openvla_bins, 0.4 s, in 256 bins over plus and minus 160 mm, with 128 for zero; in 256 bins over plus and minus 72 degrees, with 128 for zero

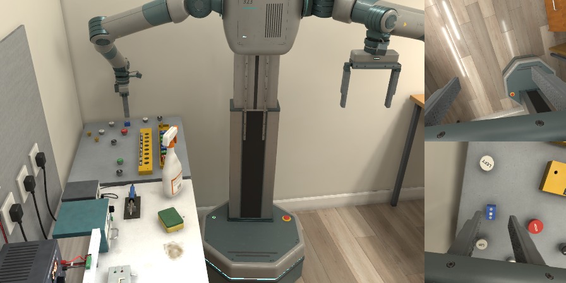R -447 -150 2111, 1 88 47, 21 46 -86, 48. L 483 -121 1272, 1 88 48, -100 -1 4, 128. Base. Camera 948, -1 -88 -48

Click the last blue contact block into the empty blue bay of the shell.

128 143 137 128 127 127 95 128 128 128 128 128 128 255 128 128 128
